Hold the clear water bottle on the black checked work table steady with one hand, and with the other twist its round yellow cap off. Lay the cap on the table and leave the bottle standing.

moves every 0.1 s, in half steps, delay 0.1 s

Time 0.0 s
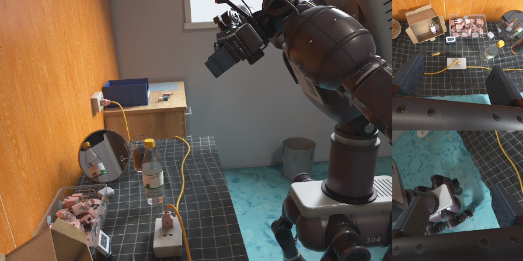C522 R530559577501564423405524519094e581538682 L505541434420561502508508599094e588559377

hold
R498506500496502503500 L497504505502502500500
R492516503490504504500 L492510511506504497500
R482536503479508509500 L480522524511508492500
R472556501466514516500 L468534540516514489500
R463568496460518519500 L459544549520518487500
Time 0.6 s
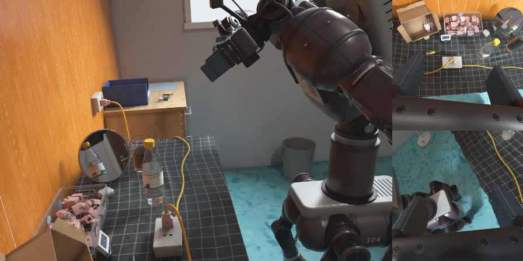C522 R527564577495556417405522521094e583540683 L502544437423563508512503599094e588558377

R460568488460520517500 L456546556520522485500
R461558482466518516500e482524503 L461542549514520486500
R467548481474516512500e469526499 L468536542510516488500
R471538482481514509500 L475528532507512491500
R472534480483512507500 L478524528505512491500
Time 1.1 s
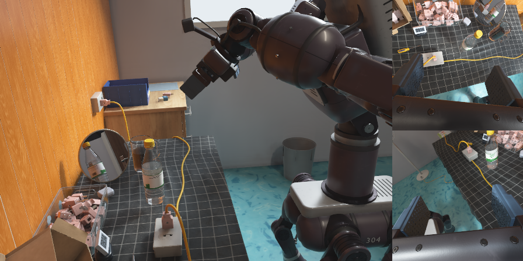C522 R519578574476528407406517529094e583548684 L493554449433569527527488596094e584546378

R472534478485512507500 L478522524505510491500
R471536472485512507500 L476524528505510491500
R468538465485514507500 L475528530502512489500
R463542457483514507500 L470532537500514488500
R453550447483518509500 L465538544498514486500
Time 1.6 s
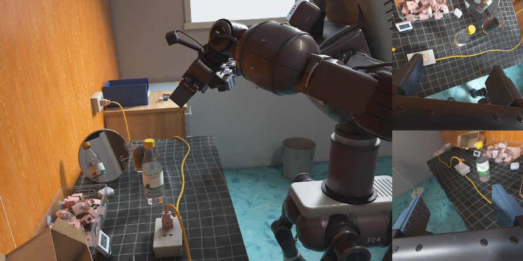C522 R511587567465513407408516537094e574566683 L487561456443574535535483592094e574548380

R447558434483520509500 L460544551495516485500
R443562424485522508500 L458548551493514481500
R445560422489520508500e439624427 L456546552491514479500
R446558420493520507500e444610418 L458544551487512480500
R446558418497520507500e449600413 L457546549484510478500
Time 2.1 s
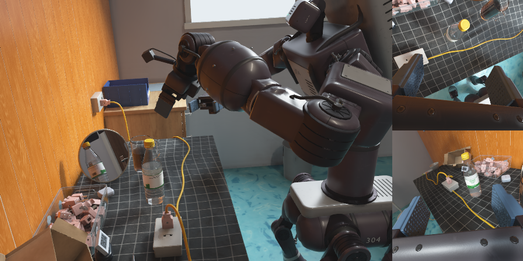C522 R498601549450498414414515550094e559597670 L477572469460584537543481588094e551562389

R448558415499518506500 L459544547482506479500
R450560417501518504500 L459546547480506477500
R448560417505518503500 L459544545476504478500
R450558417507518505500 L459542545476502476500
R450558417509516507500 L460538543474498476500
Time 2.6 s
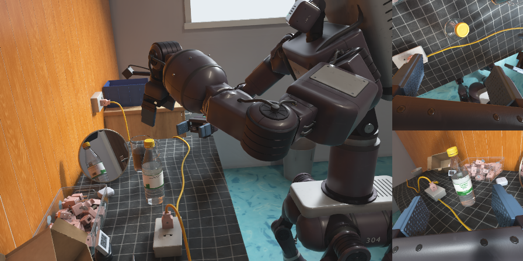C522 R485616527437496422422510562094e548619646 L466584481480595523545488588094e531566405

R452562419511516504500 L462538541474498476500
R456556428511514504500 L468534538476498480500
R466548439511512502500 L473528531479498483500e457482562
R475536457509508503500 L481518521484496488500e473474543
R484522474506506501500 L486510512491498493500e484476525
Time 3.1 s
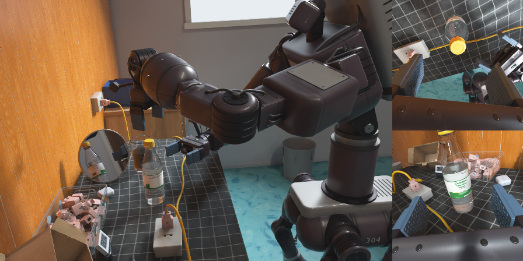C522 R475629509429499430430502571094e541630623 L458592490498600503542498591094e516565424

R492512491 L495506505495498497500e494488511
R497504496
L500500500500500500500
hold
L500500500500500500493
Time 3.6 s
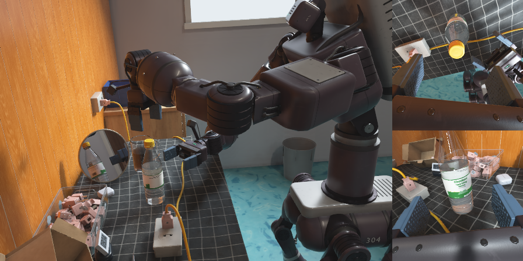C522 R474631506428500431431500572094e540631619 L457593491500600500541500591094e514562428

R493504495 L500506500500500500500
R485510482 L500514498500500500479
R472514464 L499524496
R459514450 L500534498500502500481
R449510446 L500542500
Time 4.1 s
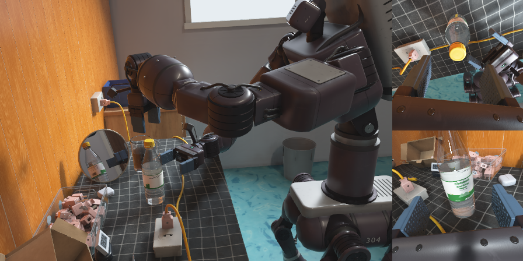C522 R470633502428500431431500572094e539632614 L457596490500600500542500591066e514563427

R442504445 L500544500
R447502448 L500538498
R454500455 L500534500
R466500467 L500526500500502500500
R476500480 L500516500
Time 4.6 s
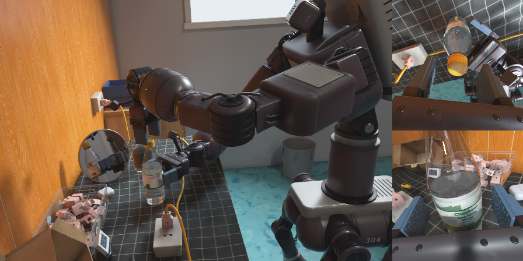C522 R457634489428500431431500572094e533631598 L457606490500600500542500591062e515568427

R488502490 L500508500
hold
R500500498
R500500500500500500462
hold
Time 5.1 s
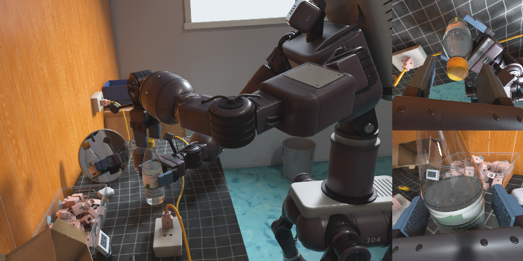C522 R455634487428500431431500572094e532630594 L457608490500600500543500590062e515569427

R500500500
hold
hold
hold
hold
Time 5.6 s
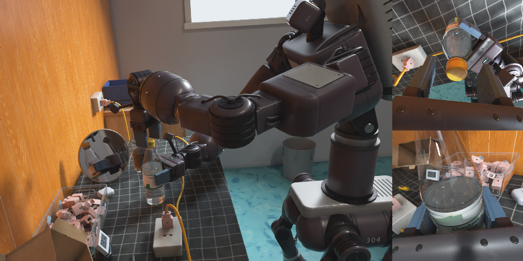C522 R455634487428500431431500572062e532630594 L457608490500600500543500590062e515569427

hold
L502504498500500500484
L503508495500500500460
L501508496500500500460
L500504498500500500460
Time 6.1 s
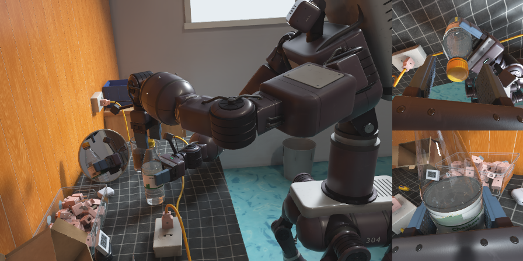C522 R455634487428500431431500572062e532630594 L457609490500600500543500590059e515569427

L500500500500500500460
L500500500500500500462
L500500500
L500500500500496500500
L500500500500478500500
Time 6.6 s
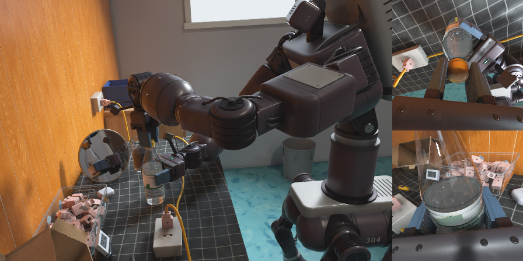C522 R455634487428500431431500572062e531630594 L457609490500600500543500590030e516570426

L500498500500454500500
L500498500500422500500
L500498500502396500500
L500498500502384500500e500508502
L500498500500382500500
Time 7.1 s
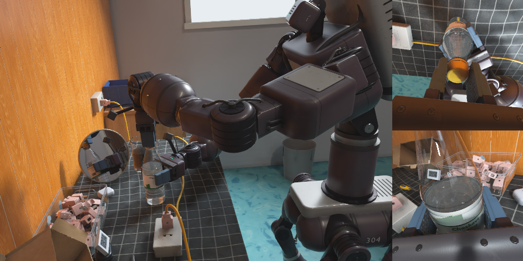C522 R455634486428500430430500572062e531630594 L457609490500600500488500599030e516571427

L500498500500384500500
L500498500500386500500
L500498500502386500500
L500498500500386500500
L500498500500384500500
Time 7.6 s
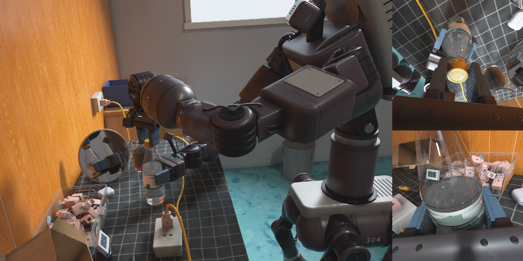C522 R455634486428500431431500572062e531630594 L457609490501600500410500544030e516574428

L500498500500386502500e500510502
L500498500500386500500
L500498500500386500500
L500498500500384500500
L500498500500386502500
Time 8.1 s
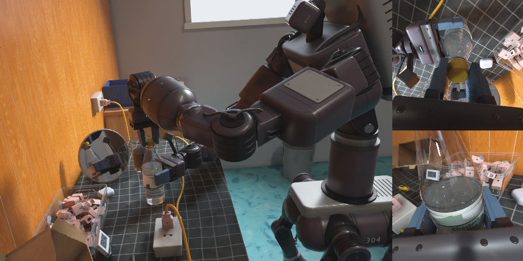C522 R455634487428500431431500572062e531630594 L457609490501600500414500449030e516578429

L500498500500386502500
L500498500500386500500e503514506
L500498500500384500500
L500498500500384500500
L500498500500386500500
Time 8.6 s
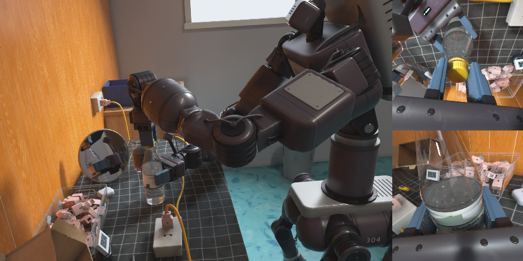C522 R455634486428500431431500572062e531630594 L457608490501600500497500400030e517582431

L500498500500386500500
L500498500500386502500
L500498500500386502500
L500498500500386500500e504520513
L500498498500390500500
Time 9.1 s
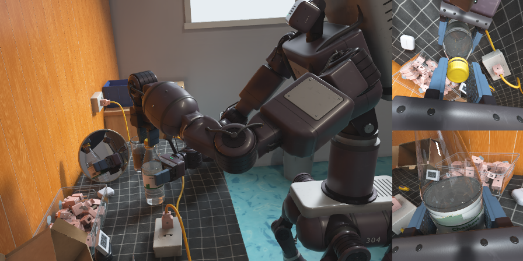C522 R455634487428500431431500572062e532630594 L457608490500600500582500442030e517589434

L500496500500414500500e501504504
L502496500500442500500e497490492
L500496500500472500500
hold
hold
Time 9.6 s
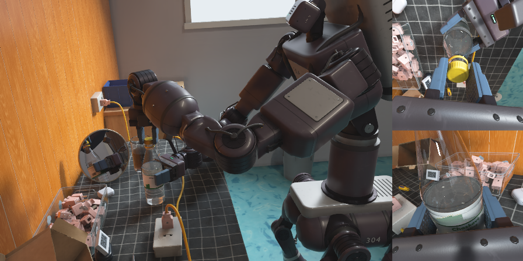C522 R455634487428500431431500572062e532630594 L457607490500600500600500494030e517589435

hold
L502488500e499488494
R500500500500500500532 L505478495e497476484
L519462483e502460463
L537462468e514452439
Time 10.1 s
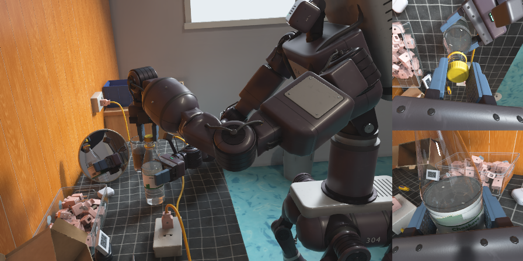C522 R455634487428500431431500572062e532630594 L458605490500600500600500494030e517587434

L560466448e534440409
L580484432e553436390
L587510425e568436384
L585536425e576452394
L578560433e577484414
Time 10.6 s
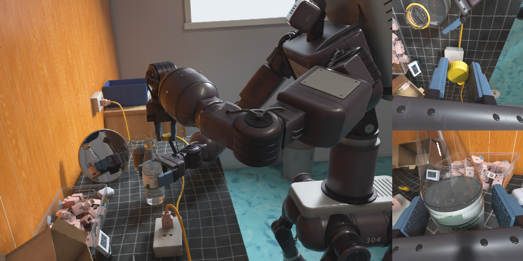C522 R455634487428500431431500572094e532630593 L475601475499600500600501494030e526573412

R502498502 L568578442e574510433
R507498507 L553594455
R514500514 L541604465
R527498528 L528612475e542552483
R539496540 L519616483
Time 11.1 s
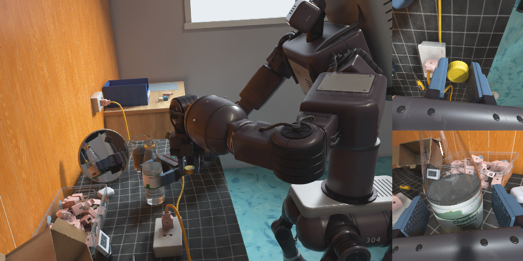C522 R457634488428500431431500572094e532630595 L489622463500600500600500494030e543575396

R546492547 L511618490
R548488545 L507616493
R548484543 L503602495
R546478543 L502584500
R546474543 L498556500
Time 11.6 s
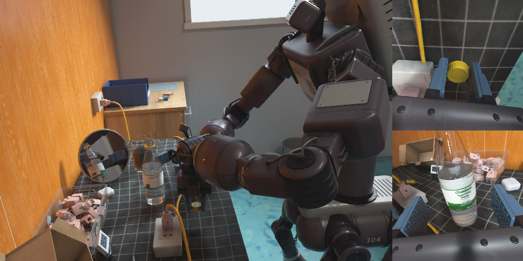C522 R468631500428500431431500572094e536631610 L491650460500600500600500494030e549589397

R543472542 L500538500
R538470534 L500524500
R531470529 L500522502
R521478519 L498516500
R512486512 L500514498
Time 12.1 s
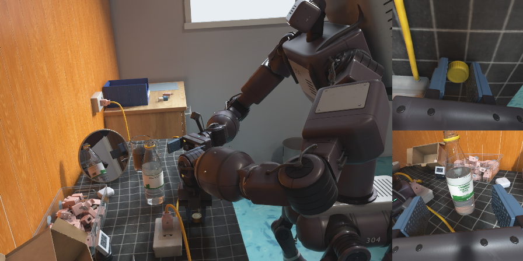C522 R478624509428500431431500572094e538628623 L492659461500600500600500493030e550594399

R505492505
hold
hold
hold
hold
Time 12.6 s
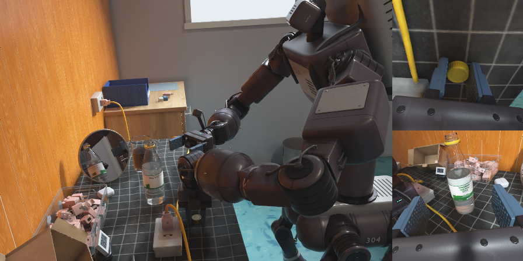C522 R479623510428500431431500572094e538627625 L491660461500600500600500494030e550595399

L500504500500500500524
hold
hold
hold
L500504500
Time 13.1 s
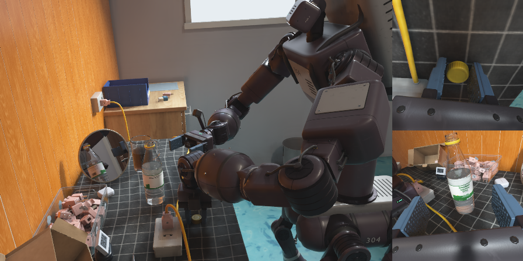C522 R479623510428500431431500572094e538627625 L491660461500600500600500494041e550595399

hold
hold
hold
L502496500
L502482500e497484494
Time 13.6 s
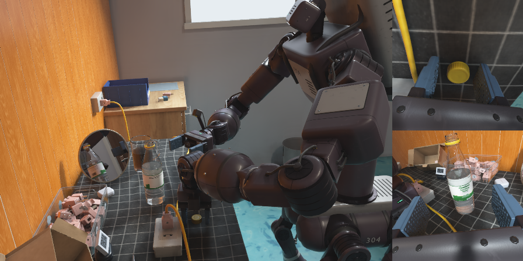C522 R479622510428500431431500572094e538627625 L491660461500600500600500493054e550595400

L502458500499502506500
L502432500498506514500
L510418500497512521500
L514406502496514525500
L529406503496516527500
